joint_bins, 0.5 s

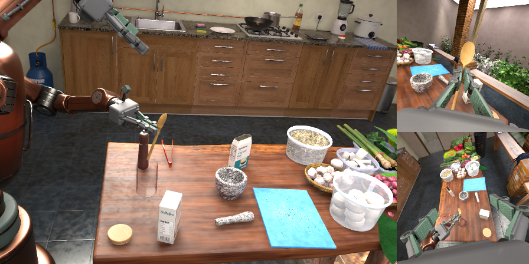R joints 78 136 -29 110 -70 81 36, 414 -481 612, 71 -25 -66, -37 -93 -5, 138. L joints 59 -1 -45 78 -111 25 -32, 523 -408 285, 20 -98 -7, -98 -20 -5, 7. Torso joints 286. Camera -106 -1293 873, 61 64 -47, 76 -64 10

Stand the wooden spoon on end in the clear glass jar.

128 128 128 128 128 128 128 255 99 123 116 108 191 112 37 0 128
